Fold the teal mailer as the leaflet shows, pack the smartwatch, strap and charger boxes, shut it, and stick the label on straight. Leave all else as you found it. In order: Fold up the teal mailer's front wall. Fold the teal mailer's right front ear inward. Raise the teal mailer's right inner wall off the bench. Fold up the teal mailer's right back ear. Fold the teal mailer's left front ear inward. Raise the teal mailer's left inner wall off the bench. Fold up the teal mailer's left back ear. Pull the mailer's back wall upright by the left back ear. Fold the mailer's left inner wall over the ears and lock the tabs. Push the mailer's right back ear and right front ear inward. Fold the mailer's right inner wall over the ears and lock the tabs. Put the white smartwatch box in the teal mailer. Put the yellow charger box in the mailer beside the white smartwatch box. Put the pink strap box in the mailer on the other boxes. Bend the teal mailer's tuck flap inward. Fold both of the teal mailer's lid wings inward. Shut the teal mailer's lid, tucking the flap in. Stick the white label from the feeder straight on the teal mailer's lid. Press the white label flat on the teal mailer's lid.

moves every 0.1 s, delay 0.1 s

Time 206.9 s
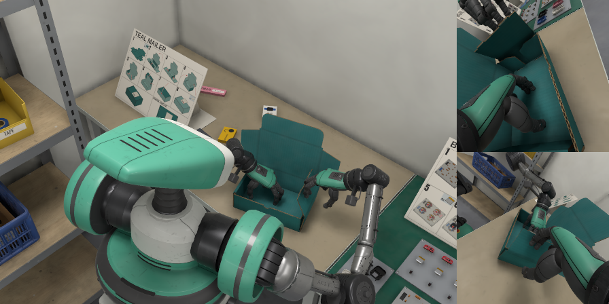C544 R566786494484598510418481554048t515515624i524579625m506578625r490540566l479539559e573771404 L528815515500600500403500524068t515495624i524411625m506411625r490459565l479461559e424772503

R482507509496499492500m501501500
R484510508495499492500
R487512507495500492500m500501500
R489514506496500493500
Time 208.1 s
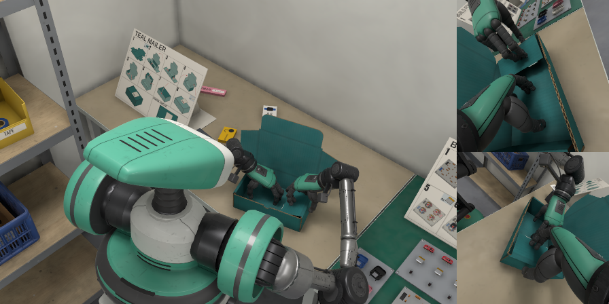C544 R557799498500600500416500554048t515515624i524579626m506576624r490540566l479539559e571773408 L528815515500600500403500524068t515495624i524411625m506411625r490459565l479461559e424772503

hold
Rm500503502
hold
R501502500t500505500i500494500m500496501
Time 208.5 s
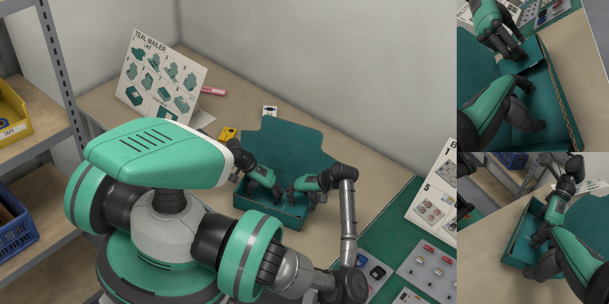C544 R557800498500600500416500554048t515515624i524579626m506578625r490540566l479539559e571773408 L528815515500600500403500524068t515495624i524411625m506411625r490459565l479461559e424772503

R502503500m500495500
R503505499t500505500i500494500m500494500
R504506499t500501500i500498500m500499500
R505507499t501512498i500494498m500493498r500501499l500500499
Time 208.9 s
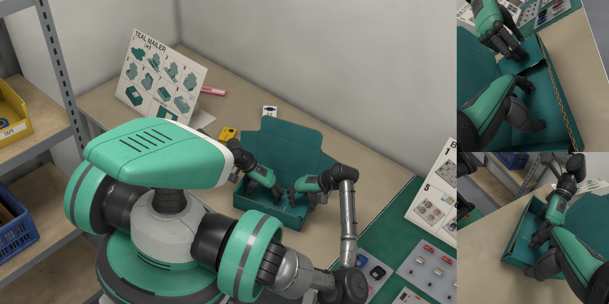C544 R558801498500600500415500553039t515519624i524572626m506575626r490540566l479539559e570773408 L528815515500600500403500524068t515495624i524411625m506411625r490459565l479461559e424772503

R505507500t501518496i499491498m500490497r500500497l500500498
R505506500t500510498i499495499m499493498l500500497
R503505500t500506499i500496500m499494499r500500497
R502504501t499506499r500501497l501501498
